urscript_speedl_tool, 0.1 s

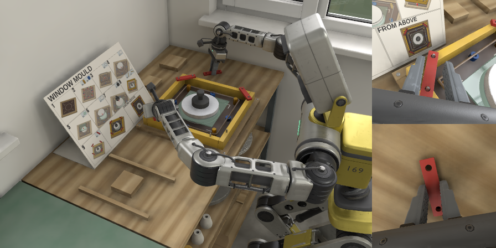R 109 978 1553, -17 98 -4, -24 0 97, 19. L -138 889 1166, -28 52 81, 95 0 32, 29. Base. Camera 1773, -1 64 77, 100 2 0

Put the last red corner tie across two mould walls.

speedl(in_tool([0.034, -0.038, -0.136, 0.00, 0.00, 0.00]), a=5) # right
rq_move(255) # right
speedl(in_tool([0.000, 0.000, 0.000, 0.00, 0.00, 0.00]), a=5) # left
rq_move(189) # left
set_base([0.000, 0.000, 0.00])
